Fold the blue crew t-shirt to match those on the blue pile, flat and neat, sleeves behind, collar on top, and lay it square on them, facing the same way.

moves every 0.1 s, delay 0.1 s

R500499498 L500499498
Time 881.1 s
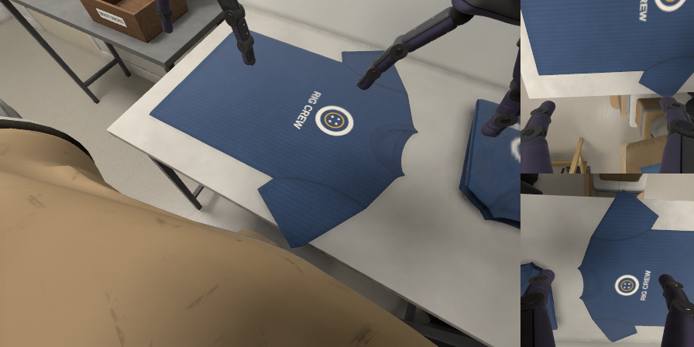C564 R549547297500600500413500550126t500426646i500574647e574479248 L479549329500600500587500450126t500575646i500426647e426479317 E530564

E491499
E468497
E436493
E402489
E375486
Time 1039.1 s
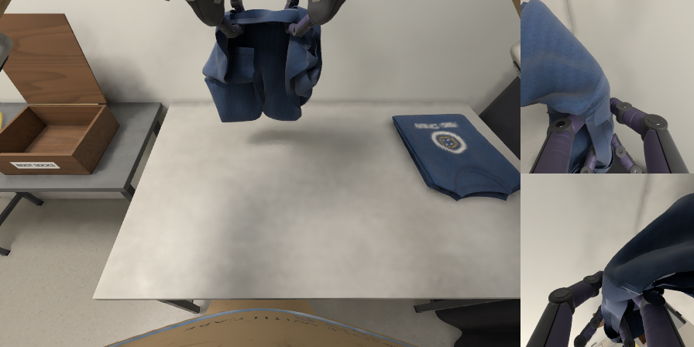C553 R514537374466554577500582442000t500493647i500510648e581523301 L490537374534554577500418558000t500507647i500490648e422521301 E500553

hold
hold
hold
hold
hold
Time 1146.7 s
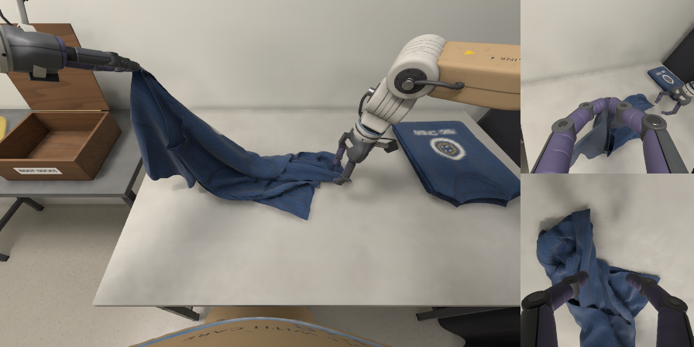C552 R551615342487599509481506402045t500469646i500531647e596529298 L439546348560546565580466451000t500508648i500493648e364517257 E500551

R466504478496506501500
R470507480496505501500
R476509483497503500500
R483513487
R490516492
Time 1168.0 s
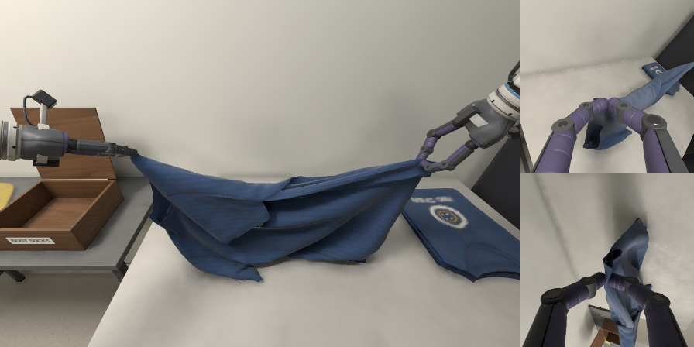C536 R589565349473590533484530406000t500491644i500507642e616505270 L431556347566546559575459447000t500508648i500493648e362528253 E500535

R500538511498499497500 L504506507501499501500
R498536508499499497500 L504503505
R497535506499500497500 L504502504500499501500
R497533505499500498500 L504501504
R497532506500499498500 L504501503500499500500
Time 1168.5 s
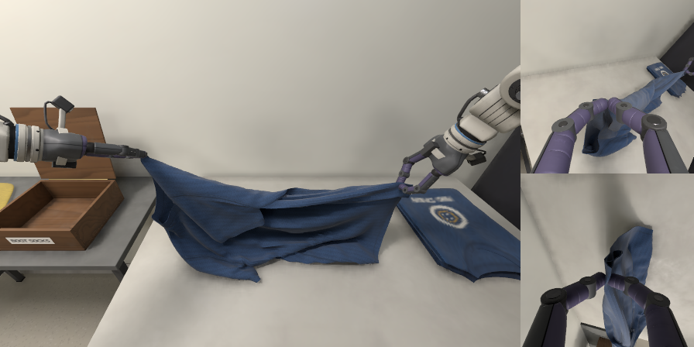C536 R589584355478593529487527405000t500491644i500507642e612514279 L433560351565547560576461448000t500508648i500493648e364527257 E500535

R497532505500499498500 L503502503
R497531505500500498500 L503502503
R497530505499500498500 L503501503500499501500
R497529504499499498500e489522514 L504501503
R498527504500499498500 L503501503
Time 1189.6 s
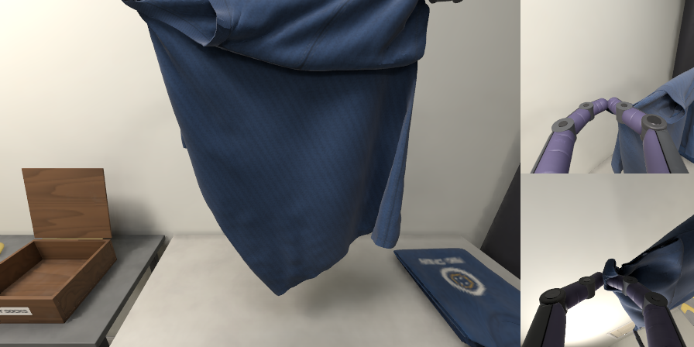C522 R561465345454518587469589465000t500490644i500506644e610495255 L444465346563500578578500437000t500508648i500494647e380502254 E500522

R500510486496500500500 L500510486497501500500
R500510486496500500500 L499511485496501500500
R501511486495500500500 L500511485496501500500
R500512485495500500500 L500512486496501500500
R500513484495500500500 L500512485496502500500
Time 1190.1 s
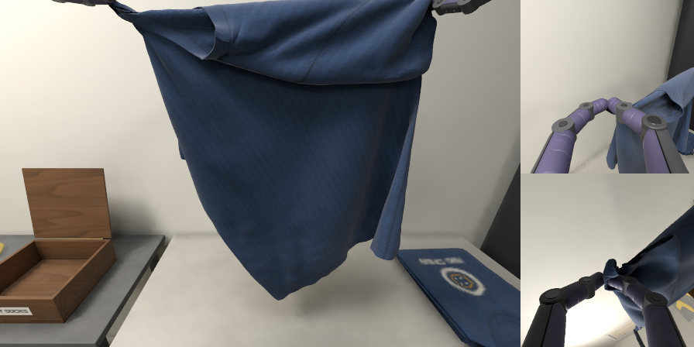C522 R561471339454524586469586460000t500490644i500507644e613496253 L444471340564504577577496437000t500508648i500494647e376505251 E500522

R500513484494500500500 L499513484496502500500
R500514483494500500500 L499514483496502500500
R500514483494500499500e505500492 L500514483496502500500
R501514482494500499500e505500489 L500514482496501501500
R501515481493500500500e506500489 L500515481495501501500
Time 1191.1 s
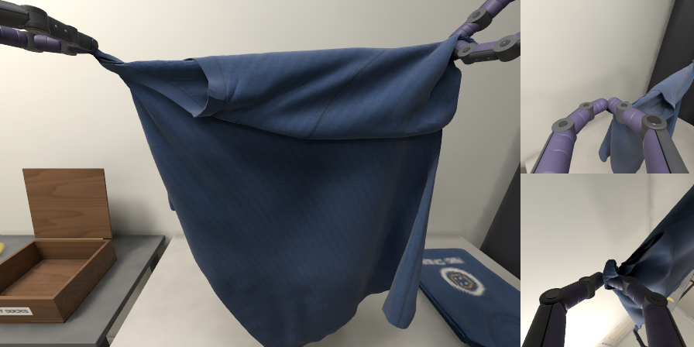C522 R561487324454540579469576444000t500490644i500507644e620499247 L444487325567514573574486434000t500508648i500494647e367514245 E500522

R501519521495501498500e495498506 L499517521497499501500
R501519521495501497500 L499517521497498501500
R502519521496501497500 L499517520497498500500
R502519521496501498500 L498517521497498500500
R501520522496501498500 L498517522497498501500
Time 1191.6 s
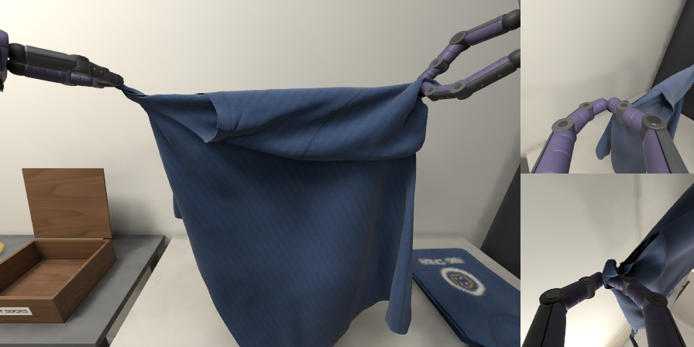C522 R561500335458551575472571436000t500490644i500507644e617499252 L444498337565521573576483437000t500508648i500494647e368515250 E500522

R501520522496501497500 L499518522497499501500
R501521523495501497500 L499518522497499500500
R501521523495501498500 L499518522497498500500
R501521523495501498500 L499518522497498501500
R502521522495501497500 L499518523497498501500
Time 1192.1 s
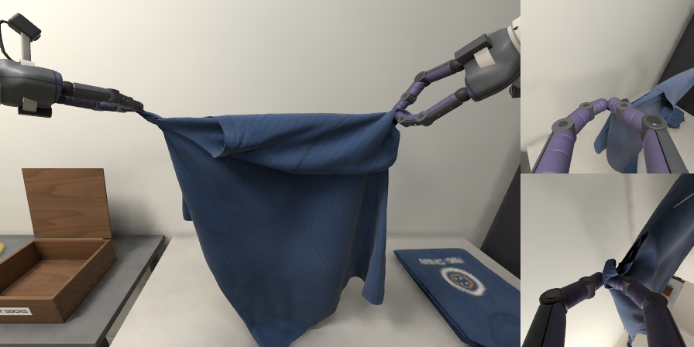C522 R562512348461559570474566430000t500490644i500507644e612500260 L443508349563526573577480440000t500508648i500494647e371516256 E500522

R502521522496501497500 L499518523497498500500
R501520523496501497500 L499518522497498500500
R501521522496502497500 L499518521497498501500
R502525519496501497500 L498517518497498501500
R503530515496501497500 L499517514497498500500e507500510
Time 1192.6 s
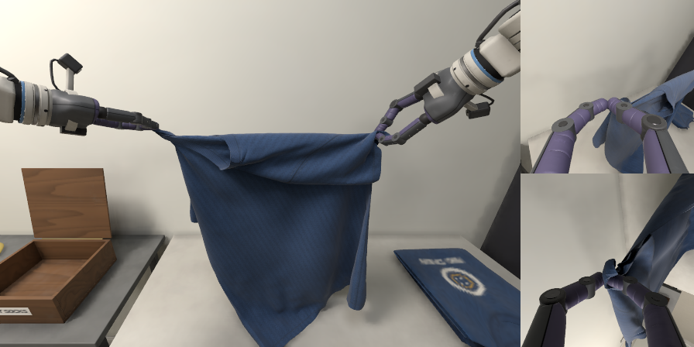C522 R563524361465567565476561424000t500490644i500507644e604501269 L443519362561531573579477444000t500508648i500494647e375517263 E500522

R504536510496500497500 L499516508498499500500
R504540505496500497500 L499515504498499501500
R505541503496500497500 L499514502
R504541503496499497500 L499513502499499500500
R504542503497499496500 L498514502498500500500
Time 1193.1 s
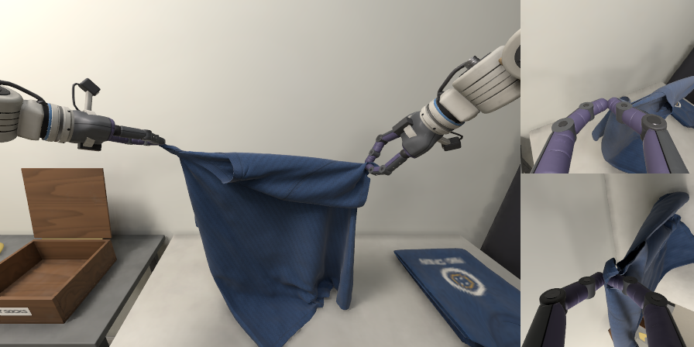C522 R564542366469574560479556420000t500490644i500507644e604508275 L442528367559535573581475446000t500508648i500494647e376518266 E500522

R505541503497500496500 L498514502498500500500
R505540503496500497500 L499513501498500500500
R505540503496500497500 L499514501498499500500
R504538503497499497500 L499512502
R504538503497499497500 L499512502498499501500
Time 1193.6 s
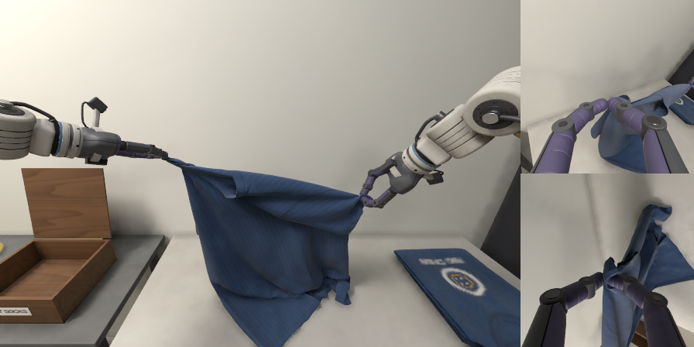C522 R566564369473579554483552416000t500490643i500507644e606517280 L441536369559537572581473448000t500508648i500494647e376521268 E500522

R504537503497500497500 L498512501
R505536503497500497500 L498511501498500500500
R505533502497500497500 L498511501
R505533502497500497500 L498511501499499500500
R505533502497500497500 L498510501499499500500
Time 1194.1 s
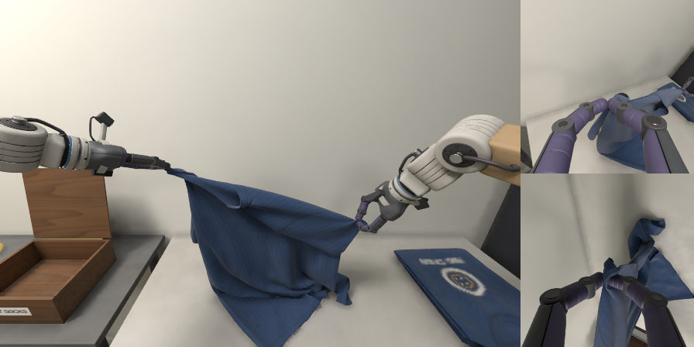C522 R567586371477584549487547413000t500490643i500507644e604525285 L441544371558540571581472449000t500508648i500494647e376523269 E500522

R505531502497500497500 L498509501499499500500
R505530502497500497500 L498508501499499501500
R505529502498500497500 L497508501499499501500
R505528502498500498500 L497507501499499500500
R506527501498501498500 L497506501499499500500
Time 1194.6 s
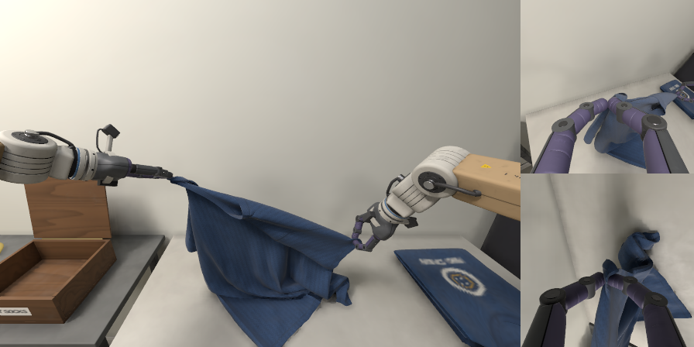C522 R568602373480588544491543410000t500490643i500507644e600533290 L441551372557542570582471450000t500508648i500494647e377525271 E500522

R506525501498501497500 L496505501499499500500
R507522500498500497500 L496505501
R506514499
L497497499500499500500
R505501498 L497495498
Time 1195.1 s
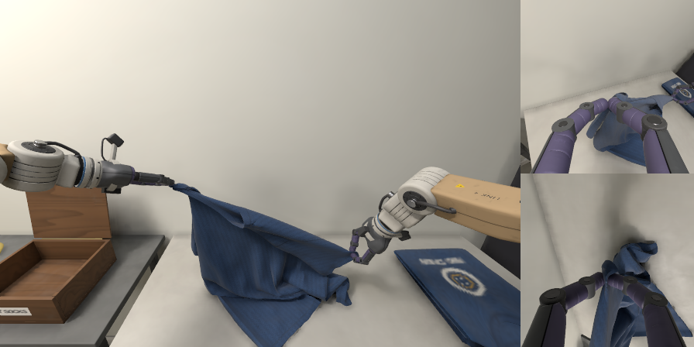C522 R569614374482590541493540409000t500490643i500507644e596539292 L441556373557544569582470451000t500509648i500494647e377527272 E500522

hold
hold
hold
hold
hold
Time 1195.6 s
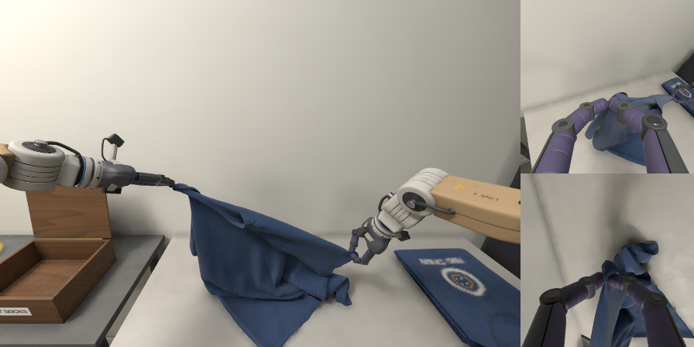C522 R569614374482589541493540409000t500490643i500507644e595539293 L441556373557544569582470451000t500509648i500494647e377527272 E500522

hold
hold
hold
R513496495498501499500i500465475
R520491493497501499500t500515492i500476485
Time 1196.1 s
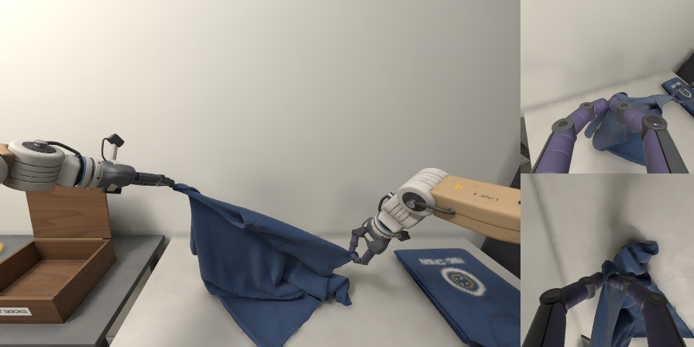C522 R569614374482589541493540409000t500490643i500507644e595539293 L441556373557544569582470451000t500509648i500494647e377527272 E500522

R524488492497501499500t500495500i500502499
R523489491497501499500t500481502i500521502
R516493493t500478502i500526503
Rt500484502i500521503
Rt500495501
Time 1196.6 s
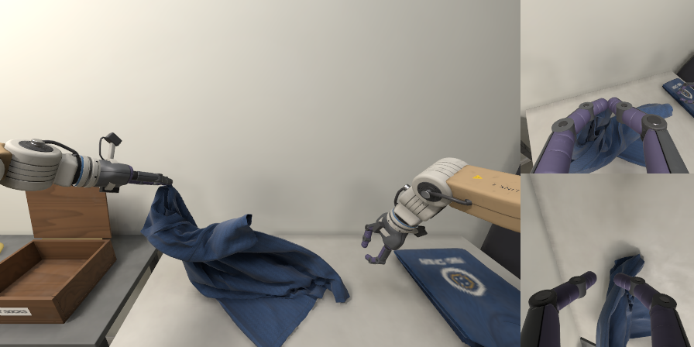C522 R578610372483591537492537407031t500474645i500521646e598536291 L440555373557544570582470452000t500508648i500494647e377527272 E500522

hold
hold
hold
hold
hold
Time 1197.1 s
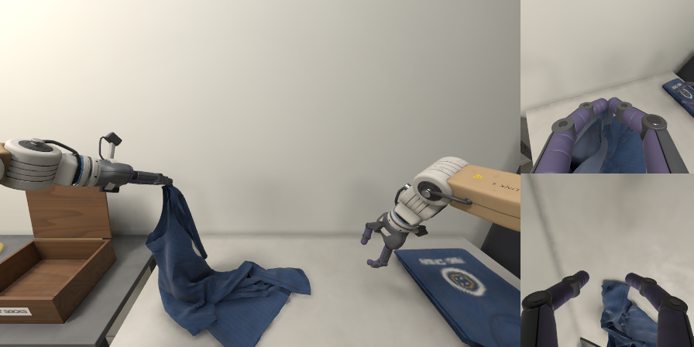C522 R578610372484591537492536407045t500469646i500530646e598535291 L440555373557544570582470452000t500508648i500494647e377527272 E500522

E500503
E500519
E500548
E500579
E500598
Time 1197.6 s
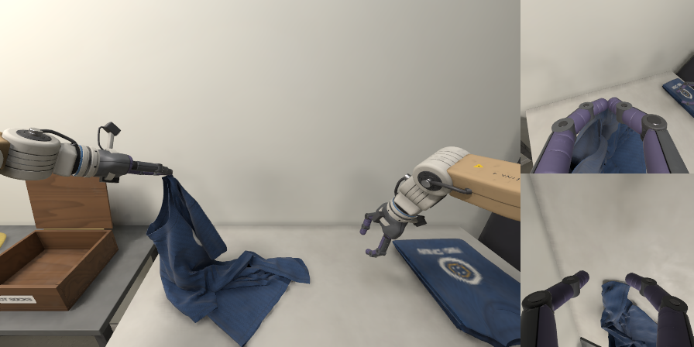C526 R578608372484591537492536407045t500469646i500530646e598534291 L440553373557544570582470452000t500508648i500494647e377525272 E500526

E500596
E500574
hold
hold
hold
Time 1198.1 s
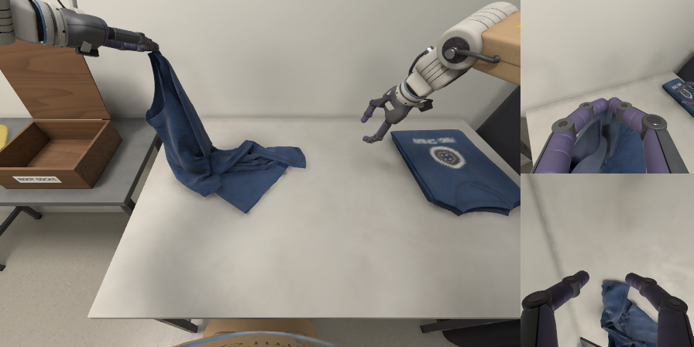C551 R577598376483591537493536407045t500469646i500530646e598524296 L439543378556544570583470452000t500508648i500494647e377515276 E500550

hold
hold
hold
hold
hold
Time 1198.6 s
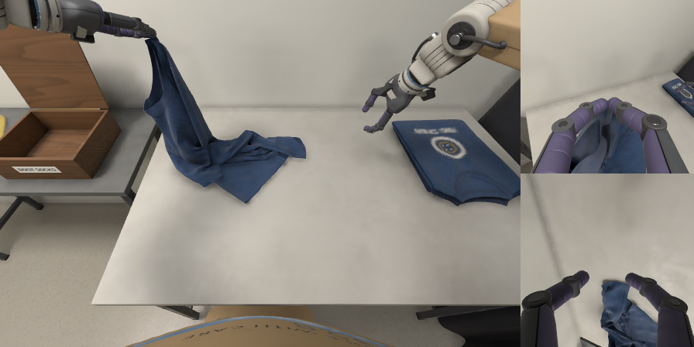C552 R577598377483591537493536407045t500469646i500530646e598523296 L439543378556544570583470452000t500508648i500494647e377515276 E500552

hold
hold
R493498493499503502500
R484498488498505504500
R479498486497506505500e499498500
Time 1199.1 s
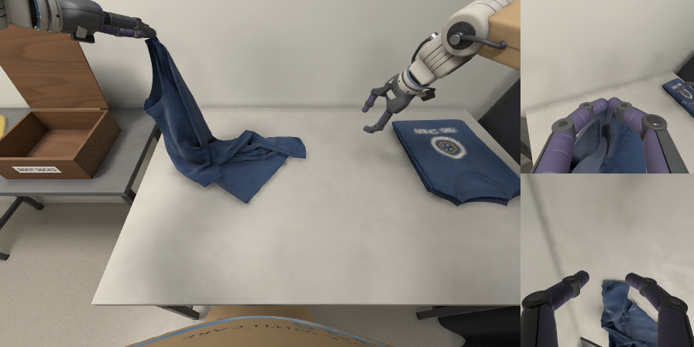C552 R576598376483591537491536407045t500469646i500530646e598523296 L439543378556544570583470452000t500508648i500494647e377515276 E500552

R476499484496507505500e495498502
R474499483496508505500e496501502
R473499482495508506500e498502501
R472499481495508506500
R470500480495508506500
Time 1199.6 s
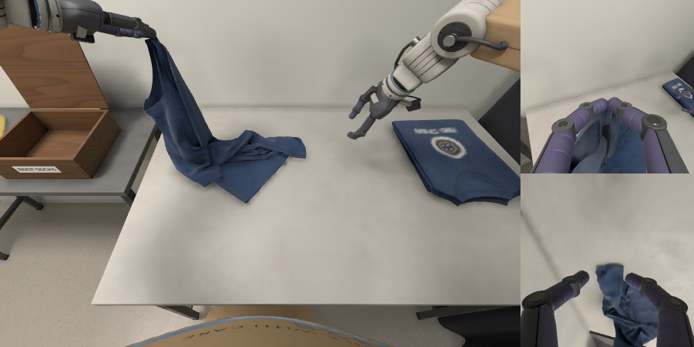C552 R563597368479592533476528407045t500469646i500531646e600522295 L439543378556544570583470452000t500508648i500494647e377515276 E500552

R466503481495508506500
R464506482496508506500
R461509484496507506500
R458512485496507506500
R458512486496507505500
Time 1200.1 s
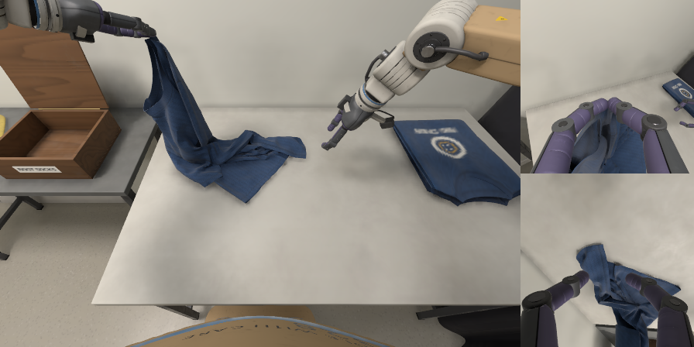C552 R545600360474592529459517410045t500469646i500531646e596525297 L439543378556544570583470452000t500508648i500494647e377514276 E500552

R457513485496507505500
R457513485497507505500
R458513485497507505500
R460512486497506506500
R462513487497506505500e473511505
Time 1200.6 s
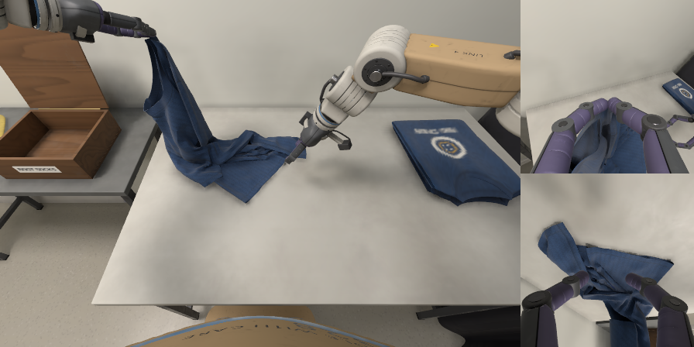C552 R521608353470592527446507416045t500469646i500531646e585532302 L439543378556544570583470452000t500508648i500493647e377514276 E500552

R468515490497505504500
R474516494499503503500
R481520498
R487520503500501501500
R491520504
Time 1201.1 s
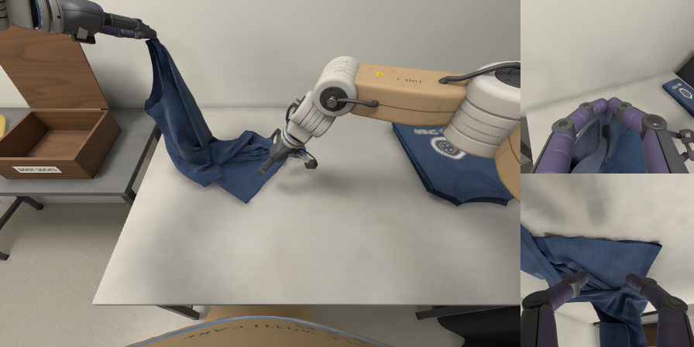C552 R505617349467591525440500420045t500469646i500531646e573539303 L440543378556544570583470452000t500508648i500493647e377515276 E500552

R492519503
R492516503
R493514502
R496508501
hold
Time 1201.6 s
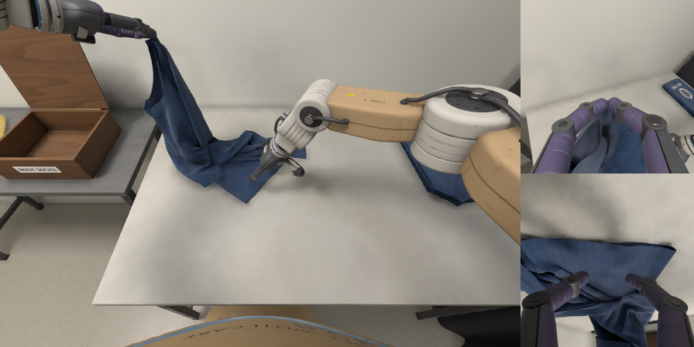C552 R500628351466591525440500420045t500469646i500531646e565546302 L440543378556544570583470452000t500508648i500493647e377515276 E500552

hold
R502498498
hold
hold
hold
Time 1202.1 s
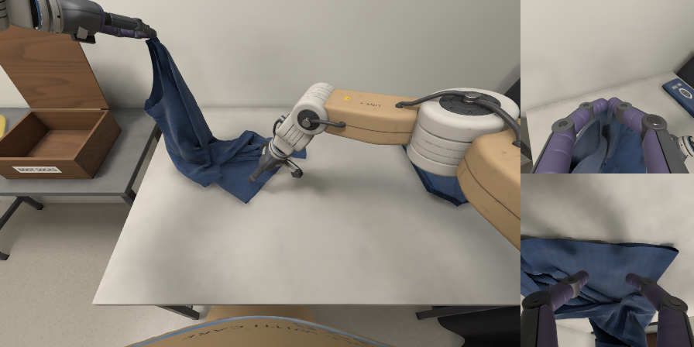C552 R499628352466591525440500420045t500469646i500531646e564546302 L440543378556544570583470452000t500508648i500493648e377515276 E500552

R499504500
R497509501
R496512501
R496511502
R498509501
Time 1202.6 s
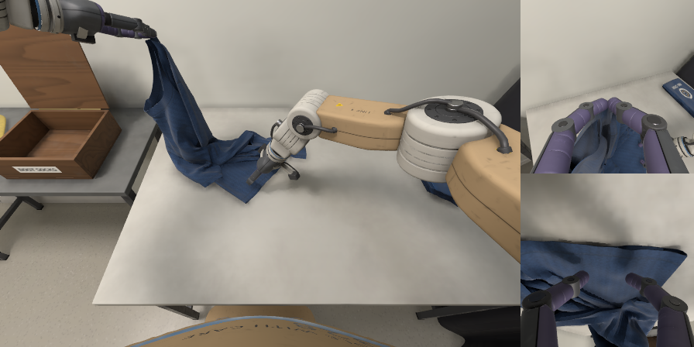C552 R498633353466591525440500420045t500469646i500531646e561549301 L440543378556544570583470452000t500508648i500493648e377515276 E500552

R499508500
R499507499
R499506499
hold
hold
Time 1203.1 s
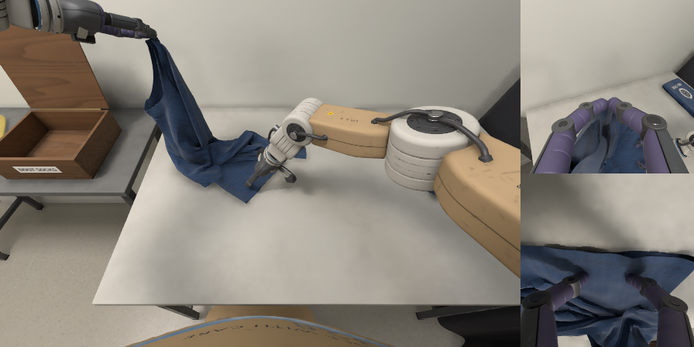C552 R496637354466591525440500420044t500470646i500531646e557552300 L440543378556544570583470452000t500508648i500493648e377515277 E500552

Rt500499500
hold
Ri500500501
hold
Rt500505500i500494501
Ri500495500
Rt500505500i500495500
Rt500505500i500495500
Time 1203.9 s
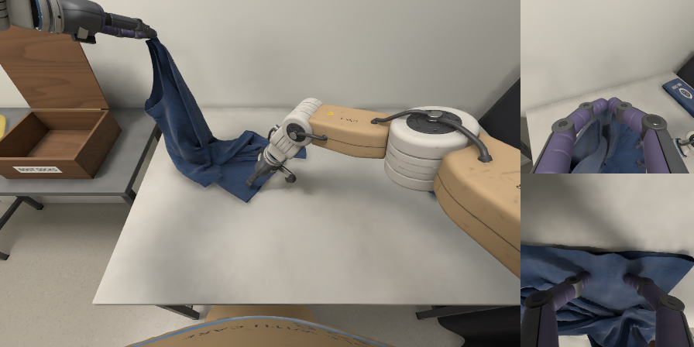C552 R496637354466591525440500420037t500473646i500527647e557552300 L440543378556544570583470452000t500508648i500493648e377515277 E500552

R502501498t500505500i500495500
Rt500501500i500499500
Rt500513496i500481494
Rt500523491i500466485
Rt500525489i500465482
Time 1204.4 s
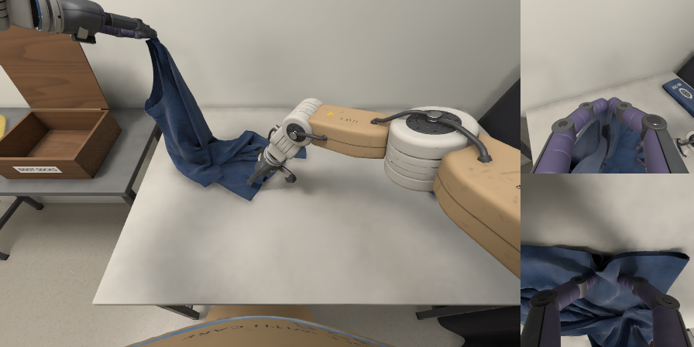C552 R497637354466591525440500420014t500484644i500514644e557552300 L440543378556544570583470452000t500508648i500493648e377515277 E500552

Rt500518492i500475487
Rt500521489i500472483
Rt500522488i500470481
Rt500523487i500469480
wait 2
Rt500524487
R502498498 L501498498
R505494496i500468479 L500497497
R509489494t500524486 L500497496
R513485493 L500496494
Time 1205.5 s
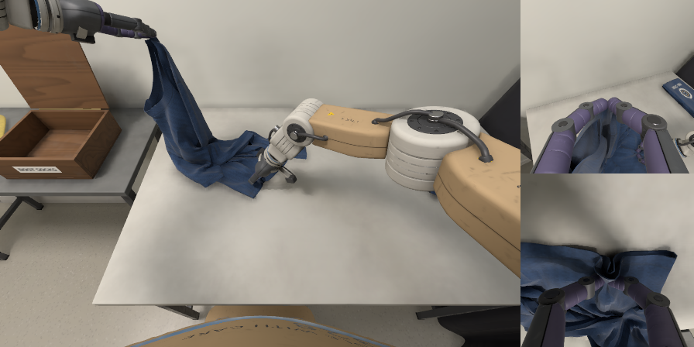C552 R497637353466591525440500420001t500490643i500507642e558552300 L439543378556544570583470452000t500508648i500493648e377515276 E500552

R514483493 L499496494
R514483493 L498496494
R514482493 L498496494
R515481492 L499495493
R516480492 L499495493
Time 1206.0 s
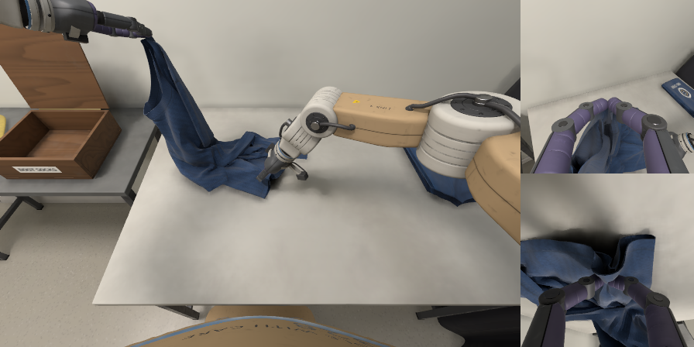C552 R503630351466591526440500420001t500490643i500507642e570547302 L438542376556544570583470452000t500508648i500493648e375514274 E500552

R517478492500499500500 L499495492
R518477492 L498494491500501500500
R522470492501497500500e523479499 L498491489
R526464492502494499500 L498488488499501500500
R529461491503493499500 L498487486
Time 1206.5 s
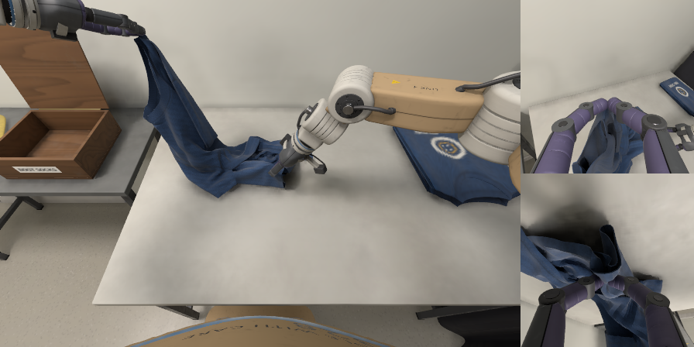C552 R511619347466590526440501420001t500490643i500507642e582539302 L437540372557544570582470452000t500508648i500493648e373514271 E500552

R530459492503493499500 L497487485499501499500
R529459492503493499500 L498487485499502499500
R530457492503493499500 L497487485
R530457492503492499500 L498486485499501499500
R531456492503492500500 L498485485499501499500
